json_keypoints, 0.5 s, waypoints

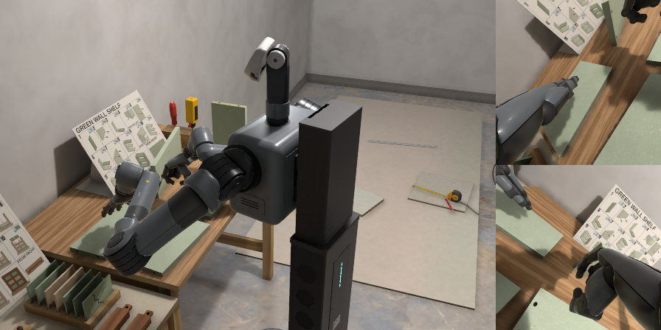R 519 -85 88, 0 -2 -100, 99 17 0, 7, tips 17 29 108, 25 63 109, 6 44 75, -13 40 67. L 497 178 79, -20 6 -98, -96 21 21, 28, tips 58 -103 74, 33 -143 96, 6 -153 102, -22 -144 97. Base. Camera -654 1149 1092, 50 -72 -48, -82 -57 -1
{"right": {"points": [518.7, -82.9, 207.5, 505.3, -87.2, 87.5, 532.4, -82.6, 87.5], "thumb": [17.2, 29.5, 107.9], "index": [25.4, 63.3, 108.8], "middle": [5.6, 43.6, 75.1], "ring": [-13.1, 40.3, 66.5]}, "left": {"points": [520.8, 170.6, 196.4, 473.8, 182.6, 84.1, 519.6, 172.7, 74.1], "thumb": [57.8, -103.4, 73.9], "index": [33.3, -142.5, 96.1], "middle": [5.6, -153.0, 101.6], "ring": [-21.8, -143.8, 96.8]}, "base": [0.0, 0.0, 0.000]}

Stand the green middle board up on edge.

{"right": {"points": [518.6, -82.9, 207.4, 505.1, -87.2, 87.4, 532.6, -82.6, 87.4], "thumb": [17.5, 29.3, 108.5], "index": [25.6, 63.5, 108.8], "middle": [5.6, 43.4, 74.4], "ring": [-13.2, 40.2, 66.6]}, "left": {"points": [521.1, 170.6, 211.3, 474.2, 182.6, 98.9, 519.5, 172.8, 89.0], "thumb": [58.9, -102.4, 74.9], "index": [33.3, -139.5, 101.1], "middle": [5.6, -152.0, 102.6], "ring": [-21.5, -143.5, 97.1]}}
